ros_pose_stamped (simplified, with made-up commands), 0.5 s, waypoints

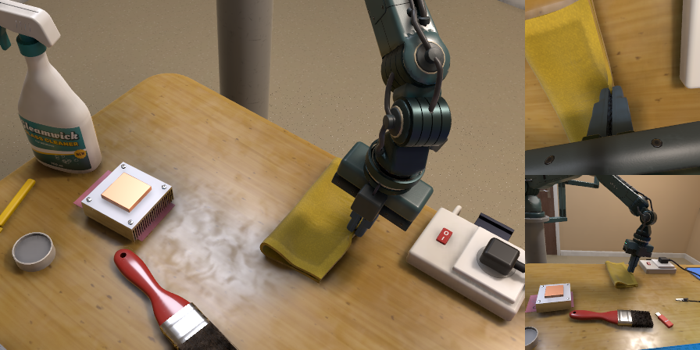R 582 90 778, -12 -13 -99, 67 72 -17, 2. Camera 1038 -122 1423, -65 11 -75, 14 99 2
pose: {position: {x: 0.5824, y: 0.0902, z: 0.7776}, orientation: {x: -0.364, y: -0.927, z: 0.080, w: 0.031}}
gripper: {position: 0.0024}

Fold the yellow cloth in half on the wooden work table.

pose: {position: {x: 0.5824, y: 0.0901, z: 0.7785}, orientation: {x: -0.364, y: -0.927, z: 0.081, w: 0.032}}
gripper: {position: 0.0324}
